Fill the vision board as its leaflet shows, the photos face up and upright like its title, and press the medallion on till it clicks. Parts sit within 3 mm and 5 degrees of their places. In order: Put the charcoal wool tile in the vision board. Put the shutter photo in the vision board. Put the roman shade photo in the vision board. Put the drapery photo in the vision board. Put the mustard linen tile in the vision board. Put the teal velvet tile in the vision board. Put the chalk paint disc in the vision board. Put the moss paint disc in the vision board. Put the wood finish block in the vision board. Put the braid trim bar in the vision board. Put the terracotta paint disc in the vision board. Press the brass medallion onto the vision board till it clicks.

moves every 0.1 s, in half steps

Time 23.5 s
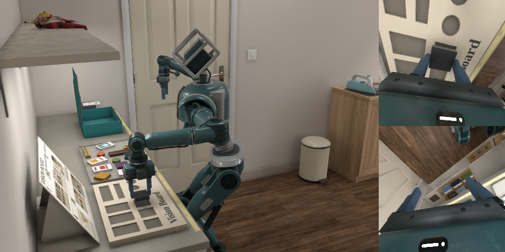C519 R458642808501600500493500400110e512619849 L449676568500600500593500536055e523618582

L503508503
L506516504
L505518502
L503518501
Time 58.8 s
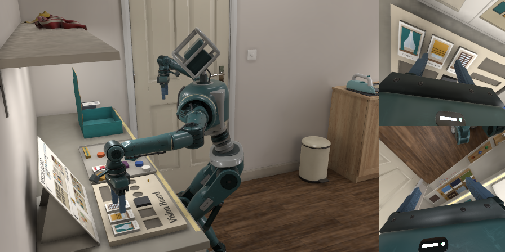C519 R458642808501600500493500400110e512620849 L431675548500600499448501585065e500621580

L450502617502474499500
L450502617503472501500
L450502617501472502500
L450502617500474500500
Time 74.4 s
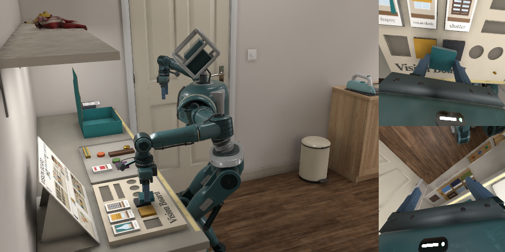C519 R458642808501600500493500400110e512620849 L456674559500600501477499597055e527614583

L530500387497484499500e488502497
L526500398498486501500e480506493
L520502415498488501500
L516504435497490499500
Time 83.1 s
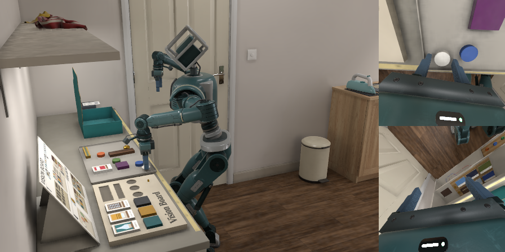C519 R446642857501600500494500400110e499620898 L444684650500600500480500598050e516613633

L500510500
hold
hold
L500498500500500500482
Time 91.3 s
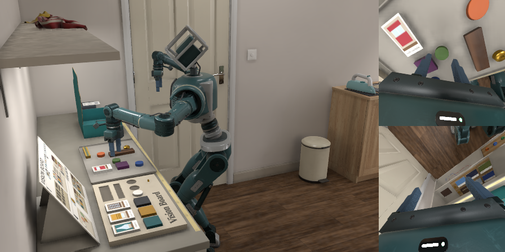C519 R446642857501600500494500400110e499620898 L406676672500600500531500595050e469628632

hold
hold
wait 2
L500516500502502499500
L500530500
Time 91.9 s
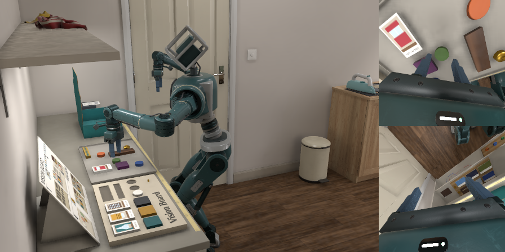C519 R446642857501600500494500400110e499620898 L406679672500600501532499595050e469628632

L499536498
L499536498
L498528501
L501518502
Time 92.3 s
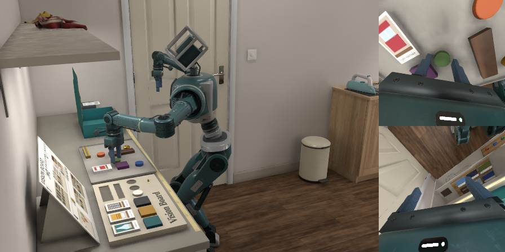C519 R446642857501600500494500400110e499620898 L405685672501600501532499595050e469630633

hold
L500502500
hold
L500500500501500502482
hold
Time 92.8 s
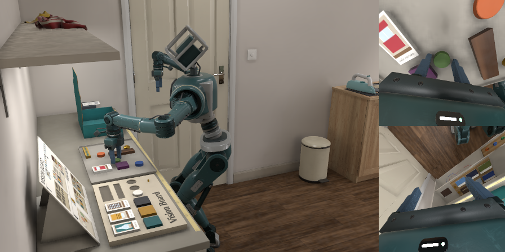C519 R446642857501600500494500400110e499620898 L405686672500600501532499595047e470630632

hold
hold
hold
L500500500499500498492
hold
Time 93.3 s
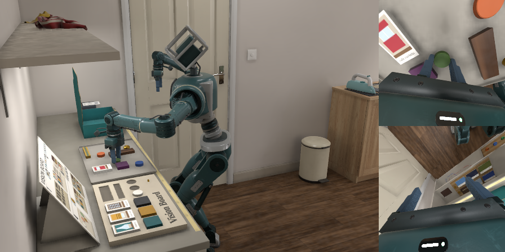C519 R446642857501600500494500400110e499620898 L405686672500600501532499595037e470630632

hold
hold
L500488500
L499476498
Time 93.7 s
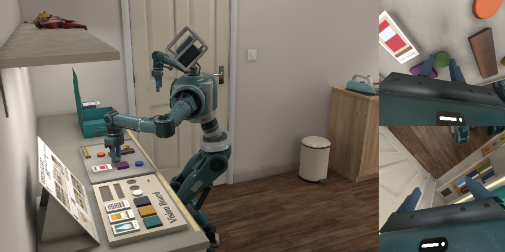C519 R446642857501600500494500400110e499620898 L405684672500600501532499595037e470630632

L502462495
L507456486500498500500
L517460464500496500500
L527470441500496500500
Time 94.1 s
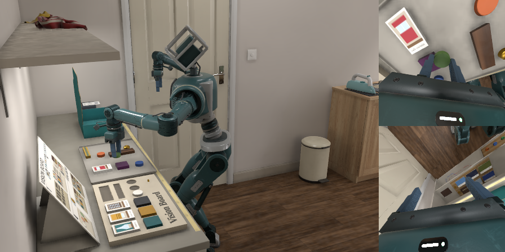C519 R445642857501600500494500400110e499620898 L408676666500600501530499595037e473627631

L537484419498494501500
L546496404500492500500
L549500396500492500500
L549500395498492501500
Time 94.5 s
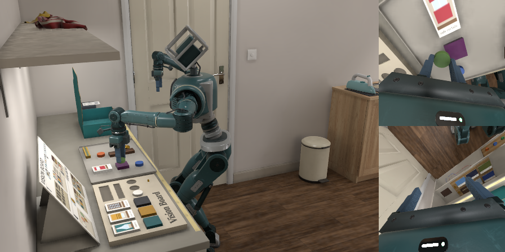C519 R446642857501600500494500400110e499620898 L418674645500600501525500597037e489622629

L549500396498492501500
L547500397500492500500
L545500402500492500500e545490505
L543500412497492499500e532496504
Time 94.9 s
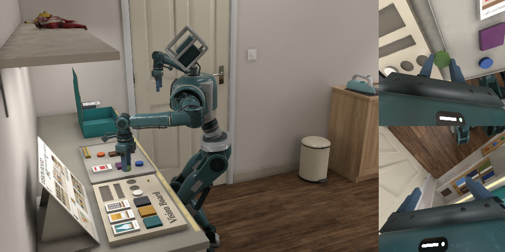C519 R446642857501600500494500400110e499620898 L428675623499600501519500598037e502618629

L535502429497494499500
L526504443498496501500
L517506462500496500500
L510508478
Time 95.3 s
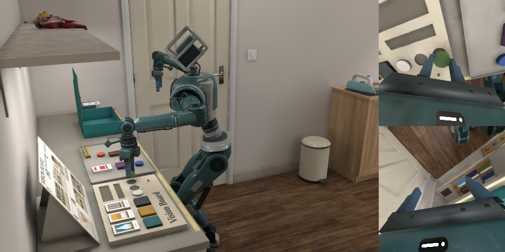C519 R446642857501600500494500400110e499619898 L433676613500600500516500599037e506617630

L504508490
L503508497
L500508500
L498508501
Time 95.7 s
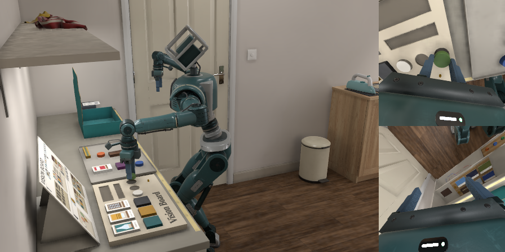C519 R446642857501600500494500400110e499619898 L433677612500600500516500599037e506617630

hold
L500502500
hold
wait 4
L502506499
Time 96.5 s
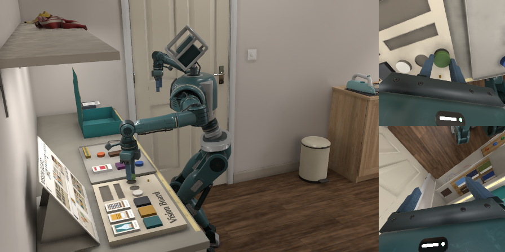C519 R446642857501600500494500400110e499619898 L433678612500600500516500599037e506617630

L502510499
L502514499
L500514500
L500512500
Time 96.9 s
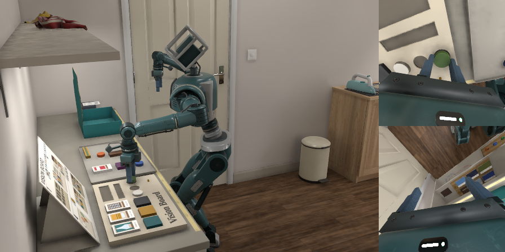C519 R446642857501600500494500400110e499619898 L433681612500600500516500599037e506617630

L500512500
L500510500
L500508500
L500506500
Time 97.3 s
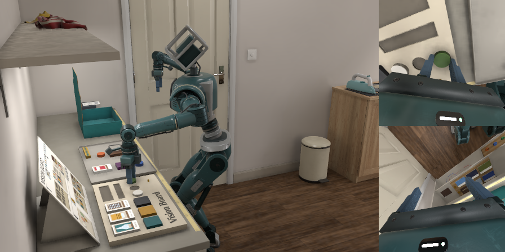C519 R446642857501600500494500400110e499619898 L433683612500600500516500599037e505617630

hold
hold
L500502500500500500510
L500502500500500500508
hold
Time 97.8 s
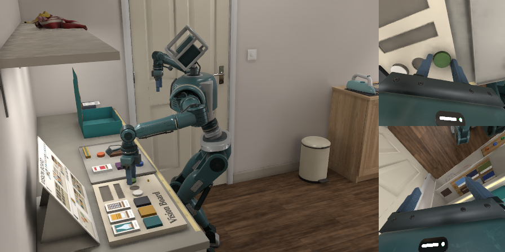C519 R446642857501600500494500400110e499619898 L433683612500600500516500599045e505617630

hold
L500494500
L500486500
L500478504
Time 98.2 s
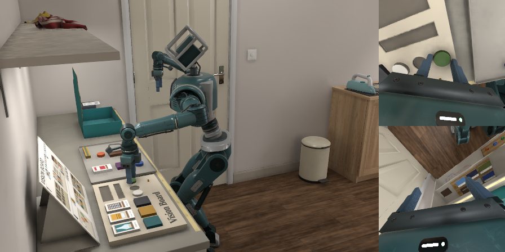C519 R446642857501600500494500400110e499619898 L433681612500600500516500599045e506616630

L498470512500498500500
L492468527500494500504
L486474549500490500500
L482484575500486500500e497506499
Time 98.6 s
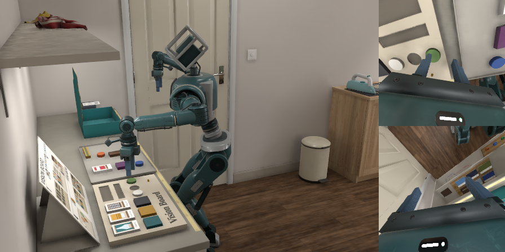C519 R446642857501600500494500400110e499619898 L431675620499600500510500599049e506616630

L476494597500482500500e486508497
L475500609500480500500e474510496
L474502611500478500500
L472500612500478500500
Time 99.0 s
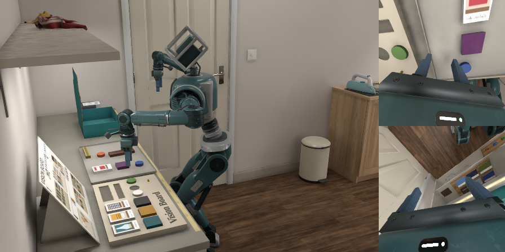C519 R446642857501600500494500400110e499620898 L426675643499600499495501600049e501618629

L474502613502478499500
L474502611502478499500
L474500611502478499500
L474500613502478499500
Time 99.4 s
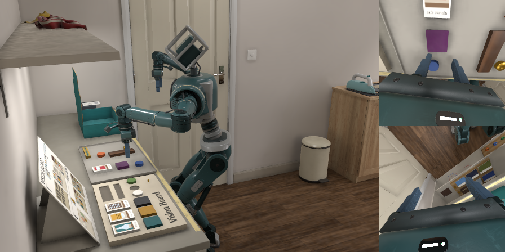C519 R446642857501600500494500400110e499620898 L420675668500600499479501598049e487623629

L472502614500478500500
L475504609500480500500
L475506600501482502500e410522528
L480506587503484501500
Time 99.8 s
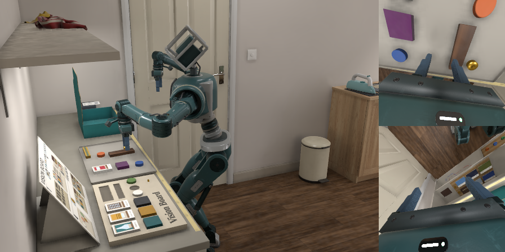C519 R445642857501600500494500400110e499620898 L415676691499600499465501594049e467629634

L484506570502486499500
L489506550500490500500
L492504532500494500500
L496502517500496500500
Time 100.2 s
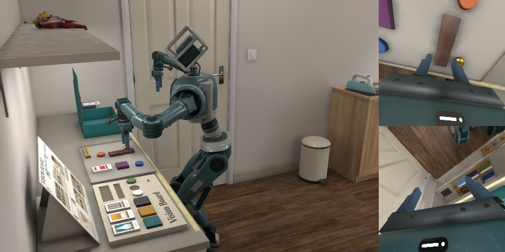C519 R446642857501600500494500400110e499620898 L413677700500600499459501591049e456632639

L498500505
hold
hold
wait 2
L500514500502500499500
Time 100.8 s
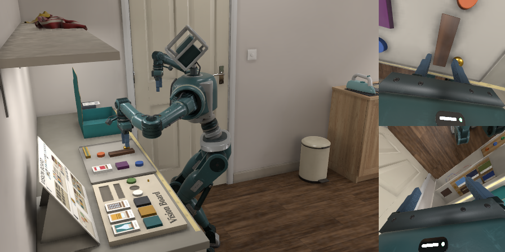C519 R446642857501600500494500400110e499620898 L413677701500600500458500591049e455632639

L499528498
L499536498
L502534499
L500526500
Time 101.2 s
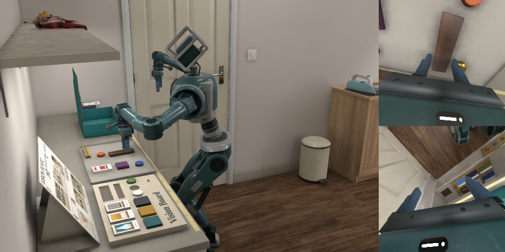C519 R446642857501600500494500400110e499620898 L413684700500600500458500591049e456634639

L500516500
L500508500
hold
hold
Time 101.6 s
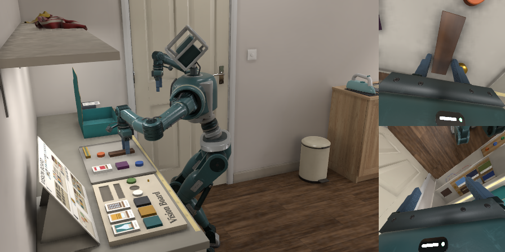C519 R446642857501600500494500400110e499620898 L413686700500600500458500591049e456635639

L500500500500500500483
hold
hold
hold
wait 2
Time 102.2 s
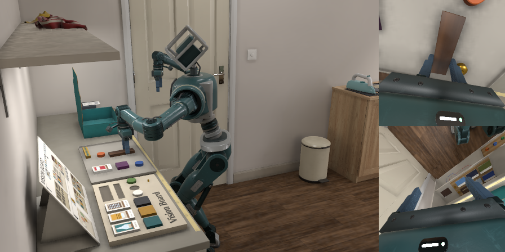C519 R446642857501600500494500400110e499620898 L413686700500600500458500591039e456635639

L500488500500500500490
L499474498
L499460492500502500500
L498454481501508502500
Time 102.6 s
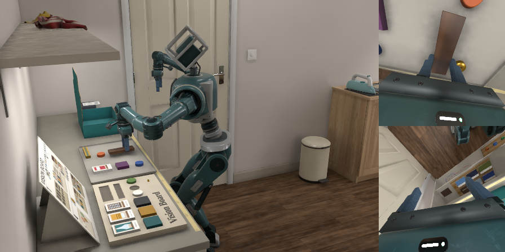C519 R446642857501600500494500400110e499620898 L413681700500600500459500591039e456634639

L500458454500518500500
L502468428500528500500
L502484397500540500500
L500496378500548500500
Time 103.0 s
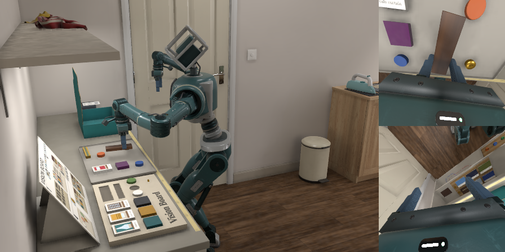C519 R446642857501600500494500400110e499620898 L413674685500600500478500598039e467629633

L501502369500552500500
L501500369498552501500
L502500367498552501500
L500500367498554501500
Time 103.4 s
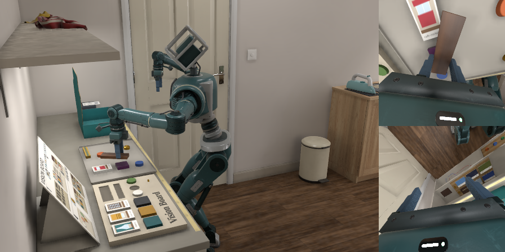C519 R446642857501600500494500400110e499620898 L413674656500600501516499599039e483624629

L502500367498554501500
L501500369498554501500
L501500369500554500500
L501500369500554500500
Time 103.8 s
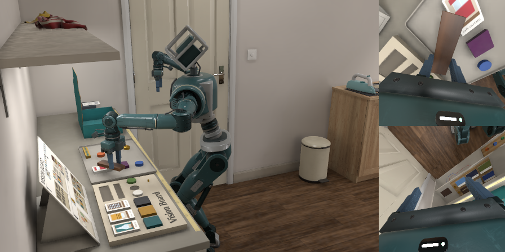C519 R446642857501600500494500400110e499620898 L413674627500600501554499584039e488622629

L501500369498554501500
L501500369498552501500
L499500376498550501500
L499502390498546501500
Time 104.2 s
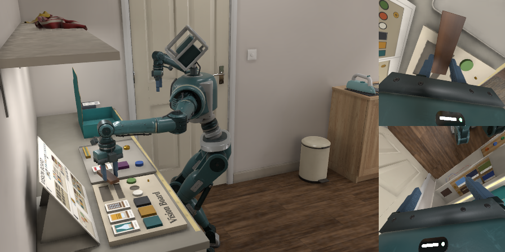C519 R446642857501600500494500400110e499620898 L413674599500600501581500558039e482624629

L499504411497538499500
Re499500498 L499506431497530499500e441506514
L497506453498520501500
L497506473498512501500
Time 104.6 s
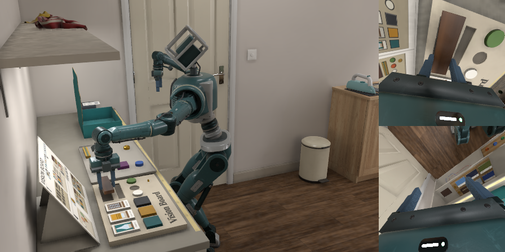C519 R445642857501600500494500400110e499620898 L413675583499600501592500539039e470626632

L497508488
L495508498
L498506501
L499506503
